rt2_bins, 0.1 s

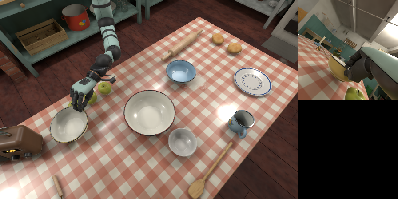R 384 -397 91, 26 -64 -73, 28 -67 69, 0, tips 15 41 123, 21 55 125, 5 55 125, -11 40 60, -27 38 55. Base. Camera 841 -396 717, -40 35 -85, 66 75 0

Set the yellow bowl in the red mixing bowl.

0 132 132 142 126 127 133 255 129 131 126 128 127 127 128 127 127 128 128 127 128 128 128 128 128 128
